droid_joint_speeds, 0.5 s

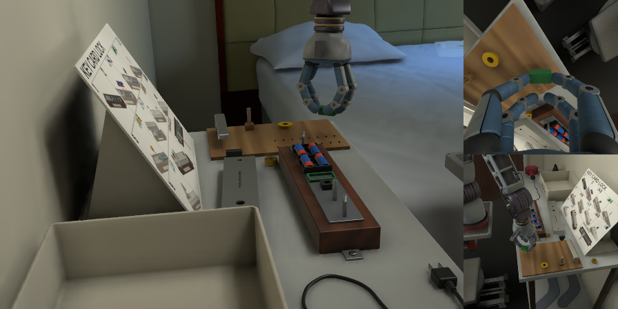R joints 50 18 128 12 37 155, 587 -291 876, 8 10 -99, -82 58 0, 32, tips 19 -24 147, 18 24 147, -18 12 144, -18 -12 144. Torso joints 341. Camera 855 799 1205, -6 -93 -36, -99 9 -5

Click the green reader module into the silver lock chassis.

[-0.58, -0.23, 0.24, 0.02, 0.00, 0.06, 0.86, 0.000, -0.006, 0.001, 0.000, 0.008, 0.003, 0.000, 0.008, 0.002, 0.000, -0.008, 0.002, 0.000]
